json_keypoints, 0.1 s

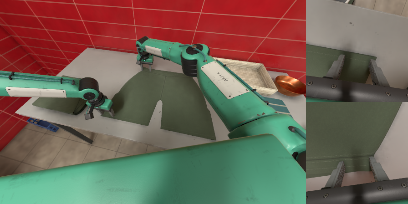R 819 -62 17, 14 -5 -99, 35 94 0, 55. L 456 202 20, 1 0 -100, 35 94 0, 55. Base. Head -9 54. Camera 128 -9 548, 57 -9 -82, -15 -99 0
{"right": {"points": [802.3, -55.4, 135.8, 806.2, -97.0, 17.3, 832.3, -26.8, 17.1]}, "left": {"points": [454.5, 201.7, 140.3, 468.9, 236.6, 20.4, 443.1, 166.4, 20.2]}, "base": [0.0, 0.0, 0.000], "head": [-0.149, 0.951]}

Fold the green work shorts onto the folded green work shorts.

{"right": {"points": [802.0, -55.1, 133.3, 805.9, -96.8, 14.8, 832.0, -26.6, 14.6]}, "left": {"points": [454.5, 201.9, 138.1, 468.8, 236.7, 18.2, 443.0, 166.6, 18.1]}, "base": [0.0, -0.3, 0.001], "head": [-0.147, 0.950]}
